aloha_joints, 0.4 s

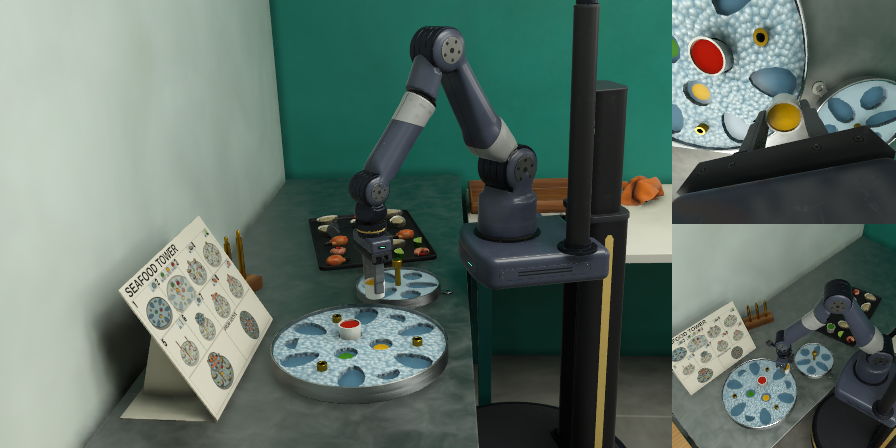R joints -27 40 99 0 41 13, 422 188 100, 0 -1 -100, 26 -96 1, 46. Torso joints 543. Base. Camera 588 1719 761, -6 -95 -32, -99 8 -7
[-0.480, 0.693, 1.734, -0.008, 0.715, 0.218, 0.42, 0.543, 0.000, 0.000, 0.000]

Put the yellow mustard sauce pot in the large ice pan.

[-0.685, 0.839, 1.479, 0.002, 0.821, 0.417, 0.37, 0.543, 0.000, 0.000, 0.000]
